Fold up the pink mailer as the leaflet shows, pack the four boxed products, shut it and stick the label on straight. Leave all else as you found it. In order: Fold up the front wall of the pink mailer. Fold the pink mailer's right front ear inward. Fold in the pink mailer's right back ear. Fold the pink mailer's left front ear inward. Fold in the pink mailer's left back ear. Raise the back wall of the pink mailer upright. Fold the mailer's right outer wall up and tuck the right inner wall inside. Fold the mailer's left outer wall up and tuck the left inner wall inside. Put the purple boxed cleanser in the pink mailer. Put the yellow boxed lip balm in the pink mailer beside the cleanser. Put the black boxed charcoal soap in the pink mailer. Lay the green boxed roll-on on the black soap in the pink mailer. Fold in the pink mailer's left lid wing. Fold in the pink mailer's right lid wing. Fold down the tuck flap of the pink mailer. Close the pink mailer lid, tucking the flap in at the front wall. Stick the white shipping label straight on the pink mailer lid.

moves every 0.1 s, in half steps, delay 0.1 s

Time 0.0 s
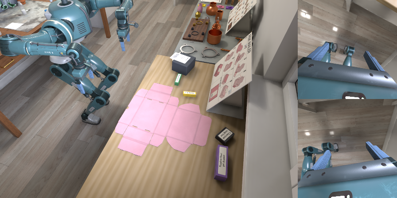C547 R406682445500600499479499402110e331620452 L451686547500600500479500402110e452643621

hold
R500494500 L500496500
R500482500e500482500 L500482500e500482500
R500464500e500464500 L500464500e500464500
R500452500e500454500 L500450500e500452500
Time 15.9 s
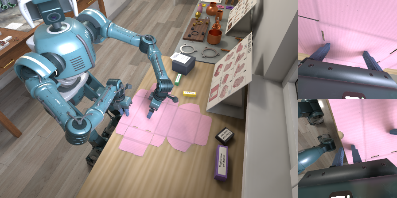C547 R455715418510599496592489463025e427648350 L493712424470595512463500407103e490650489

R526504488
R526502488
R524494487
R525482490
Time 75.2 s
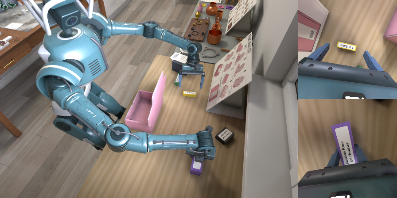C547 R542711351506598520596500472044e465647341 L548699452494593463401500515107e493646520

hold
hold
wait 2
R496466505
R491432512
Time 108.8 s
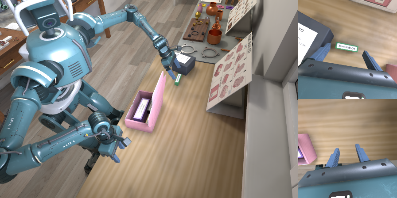C547 R459687344517599496477500403050e384633311 L533698484547587483466500406101e464634553

L513528494500498500500
L522554491500496500500
L519564494
L512556496500498500500
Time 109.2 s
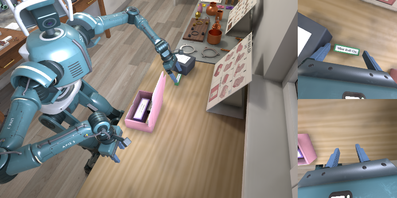C547 R459687344517599497477500403050e384633311 L536706483547587484467500406101e466637550

L505532498
hold
L500500500
L499500502500500500496
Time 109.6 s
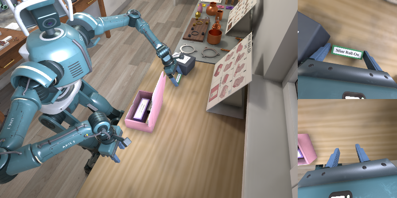C547 R459687344517599497477500403050e384633311 L537712482547587484468500405101e467640548

hold
L498500499500500500496
hold
L500500500500500500496
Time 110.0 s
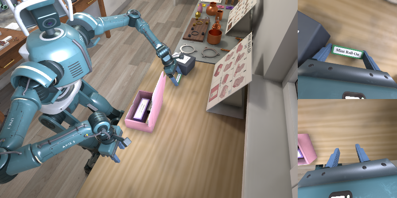C547 R459687344517599497477500403050e384633311 L537712482547587484468500405093e467640548

hold
L500500500500500500496
hold
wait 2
L494466500500500500496
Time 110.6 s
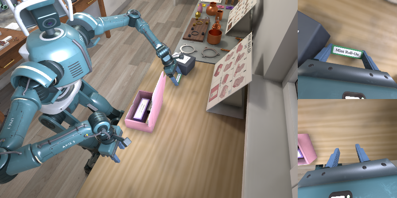C547 R459687344517599497477500403050e384633311 L537712482547587484468500405088e467640548

L482434502e488468521
L456422503500498500500
L427432501
L417440482
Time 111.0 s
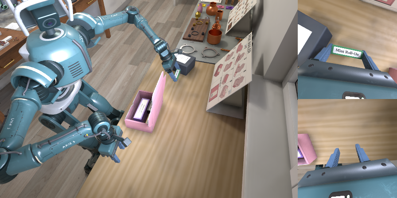C547 R459687344517599497477500403050e384633311 L532701483547587484468500405087e465635552

L417452459500498500500
L430468430
L443482411e547494447
L454492400
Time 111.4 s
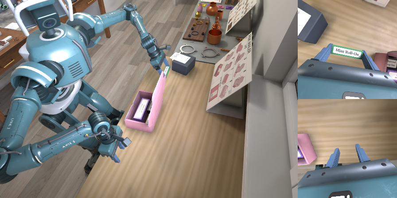C547 R459687344517599497477500403050e384633311 L517692477548586485469500405087e464633553

L460496394
L463498393
L465500393500498500500
L465500393e542508390
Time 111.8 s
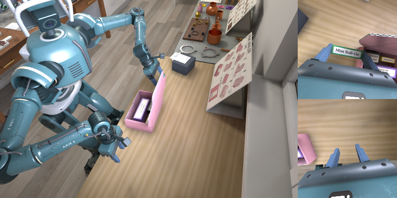C547 R459687344517599496477500403050e384633311 L507690453548587485470500405087e476634536

L466500394e534502391
L466500394498500499500e524504387
L468502401e515506395
L478500437e506508432
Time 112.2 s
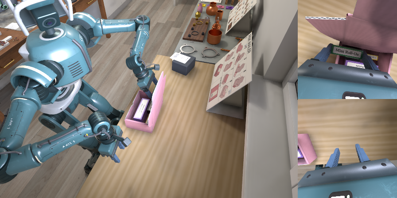C547 R459687344517599496477500403050e384633311 L499690431548587486471501404087e483635513

L491498478e501502475
hold
hold
hold
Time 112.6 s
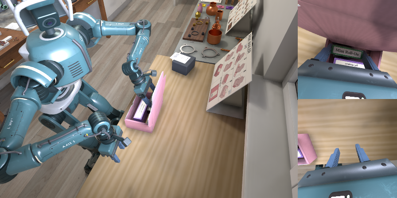C547 R459687344517599496477500403050e384632311 L497690423548586485471500404087e484636504

L500500500
L501520503
L502554505
L502570505
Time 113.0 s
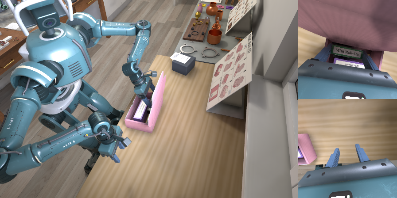C547 R459687344517599497477500403050e384632311 L497693423548587485471500404087e484637504

L499560502
L499536502
L499516502
hold
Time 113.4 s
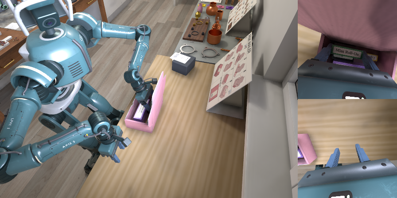C547 R459687344517599497477500403050e384632311 L497704424548586485471500404087e483643505

hold
hold
R505502540499502496496 L500498500502498501510
R509506580498504493500 L500492500502498501505
R512508600497504490500 L501460498e505474498
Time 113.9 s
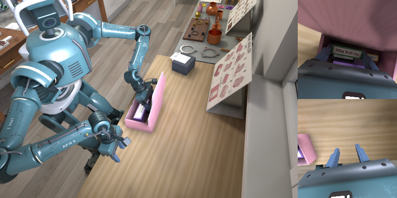C547 R460687347518598496476501403050e385633311 L497704424548587486471500404087e483644504

R512508600497504490496 L501428503499500504496e507456511
R510508600497504490500 L508424531497502514496e501456543
R510506600496504492496 L517442564497502525496e493466583
R512506602496504492500 L523464589496504535496e482478608
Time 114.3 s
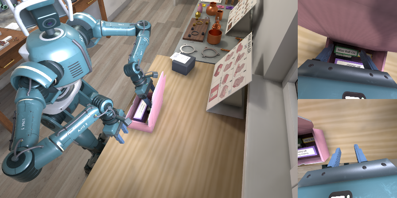C547 R462688365523597494474500403042e400637314 L497694424546587486471499404083e484637508

R513506598497504490496 L524478598494504538500
R511508598497504490500 L527484601494504540500
R509508593499504491496 L526484603495504543500
R507504558 L526484603495504543500
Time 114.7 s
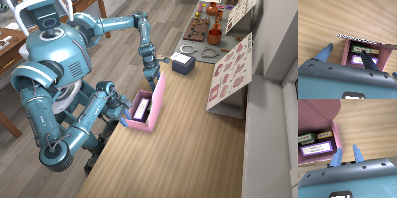C547 R465690389530595490471499404034e421642324 L502686446519596481470487406087e478634530

R503502520 L523484596496504539496
L512490560497504525500
L504496523
L499500502502500501496
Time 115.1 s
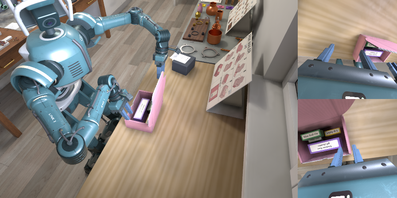C547 R466690396532594490470500405030e428644330 L507683464493597477472476407079e472634542

R500500500500500500497
R500500500498500499497 L501500498500500500496
hold
L500500500500500500496
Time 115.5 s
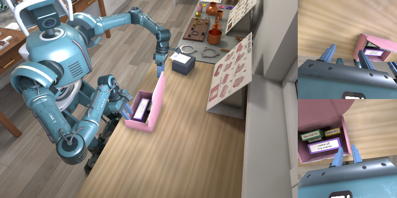C547 R466690396532594489470500405027e428645330 L507683464493597477472476407071e472634542

hold
L500502500500500500496
hold
L500500500500500500496
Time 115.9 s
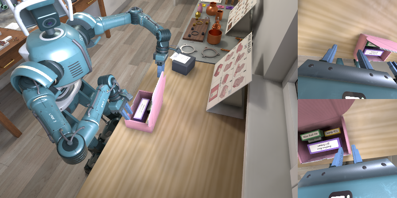C547 R466690396533594489470500405027e428644330 L507683464493597477472476407063e472634542

hold
L500500500500500500496
L500500500
L500500500500500500496
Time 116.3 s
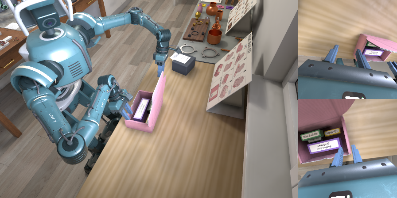C547 R466690396533594489470500405027e428644330 L507683464493597477472476407055e472634542

hold
L500500500500500500496
hold
L500500500500500500496
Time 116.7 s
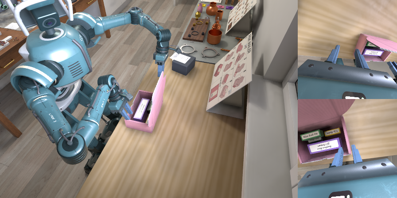C547 R466690396533594489470500405027e428644330 L507683464493597477472476407047e472634542

hold
L500500500500500500496
hold
L500500500500500500496
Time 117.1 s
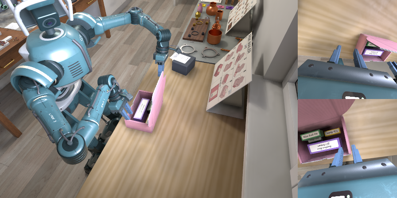C547 R466690396532594489470500405027e428644330 L507683464493597477472476407039e472634542

hold
L500500500500500500496
hold
L500500500500500500496
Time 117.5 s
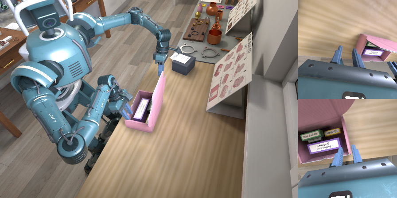C547 R466690396532594489470500405027e428644330 L507683464493597477472476407031e472634542

hold
L500500500500500500496
hold
L500500500500500500496
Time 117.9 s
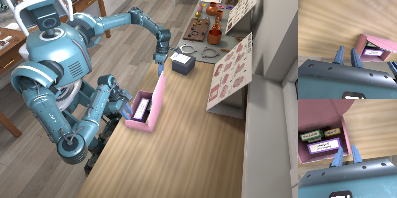C547 R466690396532594489470500405027e428644330 L507683464493597477472476407023e472634542

hold
L500500500500500500496
R500502500 L500500500500500500481
R503522499
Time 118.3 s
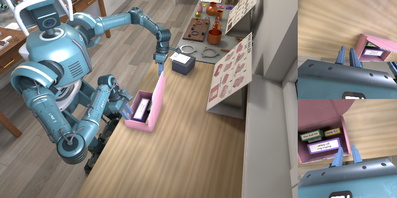C547 R466690396532594489470500405027e428644330 L507683464493597477472476407015e472634542

R505546498502500501500e491516497
R503554497e489518496
R503548499501500498473 L503500497
R500528500 L532502476497500501500
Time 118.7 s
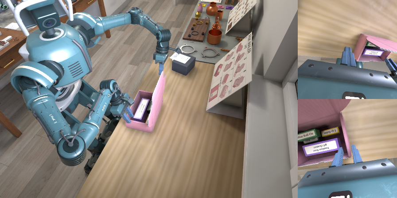C547 R466698396532594490470500405027e427647329 L507683464493597477472476407000e472634542

R500512500 L562504446496502501500
L554504422496502501500e540498419
L523502413496500499500
R499506502 L483500436495500490500
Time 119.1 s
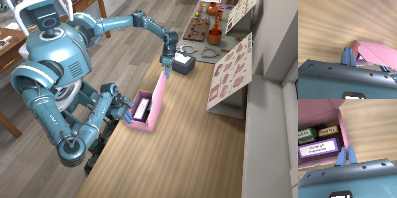C547 R466701396533594490470500405009e426649330 L515683455491596475471473408000e478634531

R499512502 L451500471492500480500
R497514503 L436500494491500471500
L434500495492500469500
R497514501 L438500484493500466500
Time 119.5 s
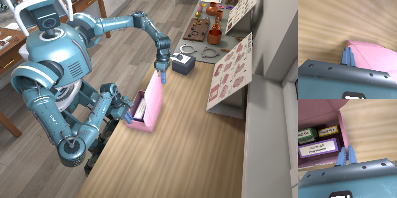C547 R466702396534593489470500405009e426649330 L508683447504596471468474409000e478635532

L445498471496498464500
L459498460500496464500
L472504447509494465500
R501514509503498503500 L486512433516492468500e540494402
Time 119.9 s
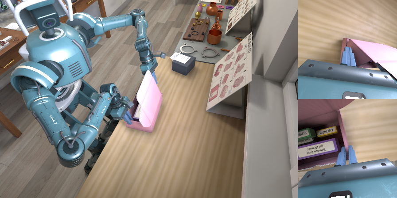C547 R466702395534593489469499405010e426649329 L499682443530590468465479409000e476634535

L508510431519490471500e539490382
R499512504 L527500438518490479500e528490395
L539500446516492487500e517492413
L535500464e508492443
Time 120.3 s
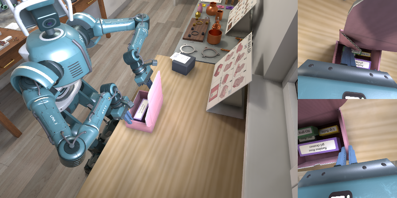C547 R466702396534594489470500405009e426649330 L499683430549584480468496405000e483634515

L521502482503498499500
hold
L505500498500500500500
hold
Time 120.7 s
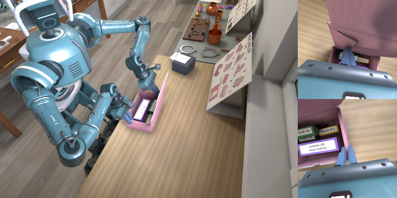C547 R466702396534594489470500405009e426650330 L503683425552584484471500404000e484633508

hold
L465502519502500505500
L428506540505500510528
L415516558505500517500
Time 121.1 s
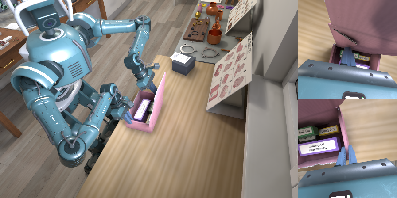C547 R466702396534594489470500405009e426650330 L499683427550585485470500404000e484633509

R497512501501498503521 L425526566507500522500e491510548
R499508502 L440544572508500524500e488512557
R500504500 L456560567507500522500
R502494501 L475568546505500515500
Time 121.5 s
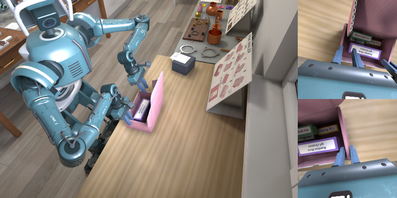C547 R466703396533594490470500405018e426650330 L486688439539591488470500405028e482635519

R501484498 L489562519504500508472
R500458487503500503500 L496540505
R501430473508500507470
R504434448517498513500
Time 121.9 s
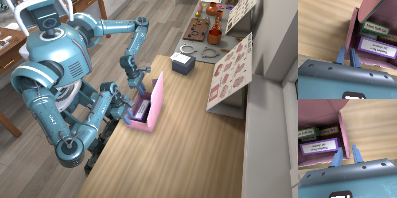C547 R466697394531595491470501405029e426648329 L482701445533594491470501405012e480641524

R509454424524496517500 L499500497
R523470413527496520500 L498506499
R538474418529496519500 L496512499
R558482430528496517500 L496514501
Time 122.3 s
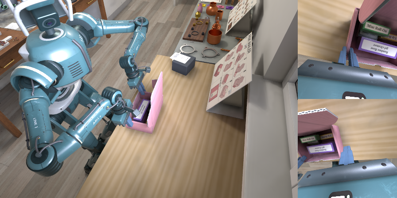C547 R470687379519598508472514405000e412640319 L482701445533594490470501405009e480641523

R573488441524496515500e513496505
R587494461519498511500e544496518
R590496488512500507500
R567500531506500502500
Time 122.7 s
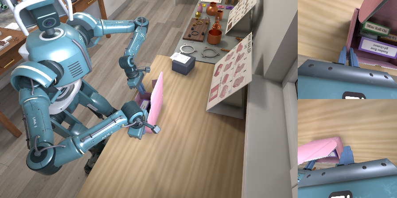C547 R485684368509596525471527408000e412639319 L482701445534594490470501405009e480641523

R535500566499500496500
R492502563495500485500
R459502542492500476500
R448502532489500471500
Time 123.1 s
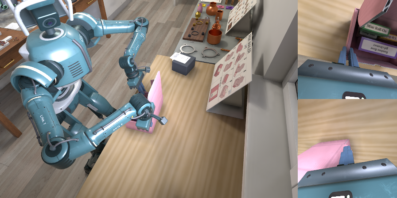C547 R489684379515596524473528408000e421640324 L482701445534594490470501405009e480641523

R451500540488500470500
R465502549483502470500
R480502554481504472500
R496502556477504475500
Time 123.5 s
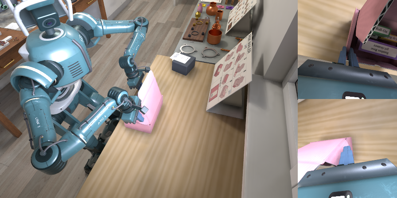C547 R481684386537592514477523405000e414641320 L482701445534594490470501405009e480641524

R512508560473506480500
R529516560469508486500e600504569
R540526566469508493500
R502504501501500503510 L504502501499500502500
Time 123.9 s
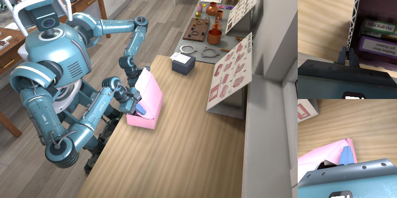C547 R486679392554584496472514405000e424641325 L483701448535594495474505404012e480641524

R489510494504496506505
hold
R507500511
hold
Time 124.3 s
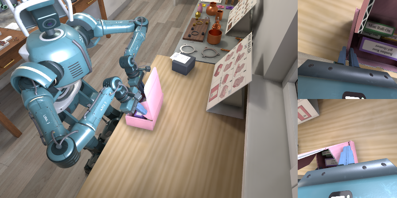C547 R486680392554584498472516405000e424641326 L483701448534594494473504404010e480641524

hold
R494500498499496504500 L501504498
R488502491499492508500 L499504496498502499500
R482504485502490511500 L500504494
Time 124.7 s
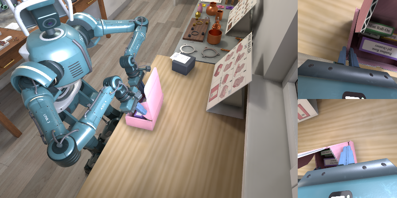C547 R485680392552585497473514405000e424640326 L483701448534594493473503404010e480641525

R482504485502490511500 L501504496498500499500
R488508481507490515500 L501504496497502501500
R496512477512494519500 L501504496496502501513
R501514473517496523500 L502504494
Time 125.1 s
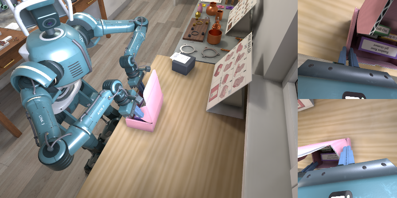C547 R482681388543590504479515403000e419639322 L483701447534594491471501404009e480641525

R501514473519496524500 L504506495497500497500
R501510479513498516500 L506510496498500493500
L510518495497500490500
L515524495496500488500
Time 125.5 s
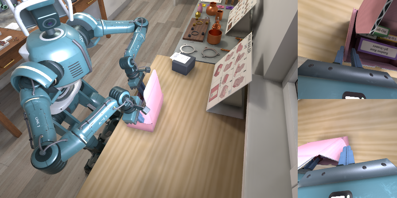C547 R482684383531594515478522405000e415640320 L484703446537592490471501404022e479642525

L514528497494500487478
L510520497495500490500
L506510500498500493500
hold
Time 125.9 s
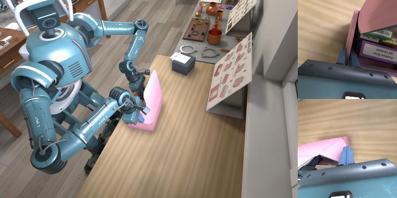C547 R482684383531594515478522405000e415640320 L486707445544589487471500404010e479646525

L501504498499502497500
L499510497
L496516499
L496518499500500500500
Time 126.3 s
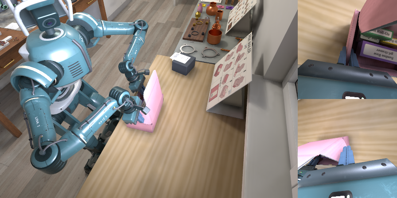C547 R482683383531594514478522405000e415640320 L486707445546588486471500404009e479646525

R501502498
hold
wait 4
R503500499
hold
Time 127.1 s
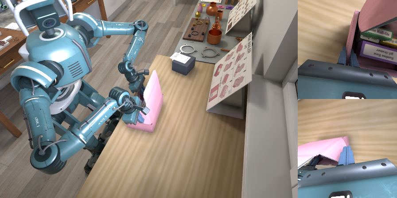C547 R482684383531594515478522405000e414640320 L486707445547587487471501404009e479646525

R503500499
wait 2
R500502500
R499504502499500496500
R496506505498498493500
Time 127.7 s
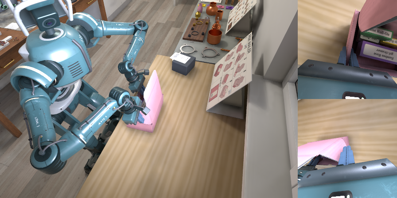C547 R482684383531594514478522405000e414640320 L486707445547587487471501404009e479646525

R495506507499498491500
R495506509499500491500
R497506508498500493500
R497504508498500493500
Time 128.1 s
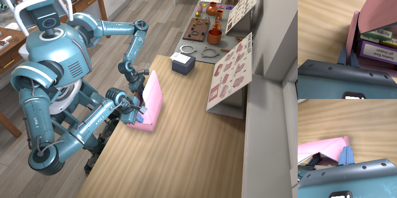C547 R481685384537592514480522405000e413641319 L486707445547587487471501404009e479646525

R497504508499500491500
R495504509496500492500
R497502509496500494500
R498502510498500495500e504498501
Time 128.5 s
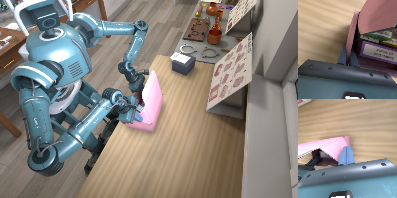C547 R480685386542590513481522404000e412641319 L486707445547587487471501404009e479646525

R498502510498500495500e506494502
R498502510496500494500e508498503
R498502512496500494500
R498502512498500495500
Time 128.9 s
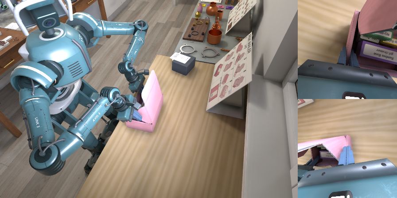C547 R479685388546588510482520404000e413641320 L486707445547587487471501404009e479646525

R500500513498500495500
R500500511497502497500
R502500511497502497500
R502500511497502497500
